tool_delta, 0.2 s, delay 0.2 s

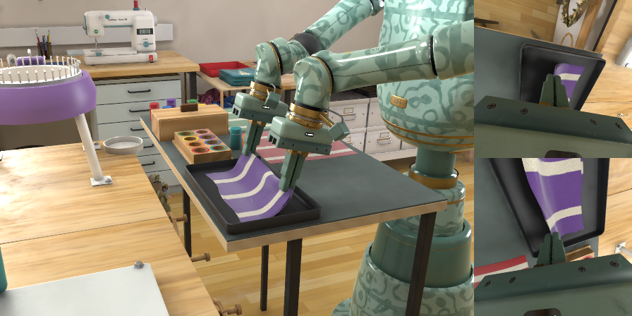R 29 365 1014, -24 97 -9, -90 -26 -35, 2. L 96 366 825, -24 97 -10, -91 -25 -34, 2. Base. Camera 427, 0 35 94, 100 -1 0

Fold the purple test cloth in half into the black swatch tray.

R501532471489500500498 L500529470489500500498 B500500500
